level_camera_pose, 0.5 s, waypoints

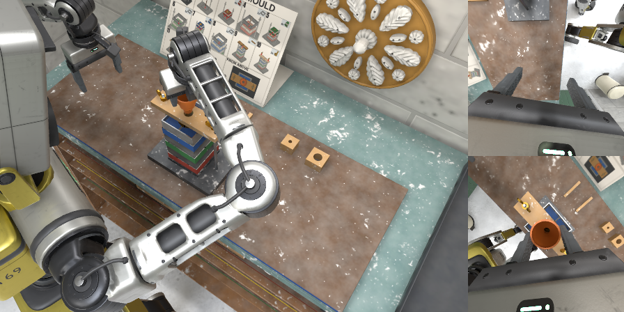R -106 756 651, -13 95 28, 91 0 42, 53. L -325 780 734, -1 100 0, -76 -1 -65, 90. Base. Camera 1893, 0 84 54, 100 0 0
R474689413487595528591500542053 L419695433499600500424499435090 B500500500

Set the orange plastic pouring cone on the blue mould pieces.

R474694413487595527591500542042
